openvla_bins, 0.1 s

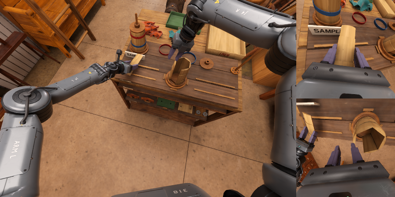R 141 -231 632, -25 40 88, 97 16 20, 34. L -105 -235 784, 50 -38 78, 83 47 -31, 53. Base. Camera 1594, 0 -36 -93

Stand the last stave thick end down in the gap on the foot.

123 128 125 129 108 123 93 145 134 117 142 149 142 114 128 128 128
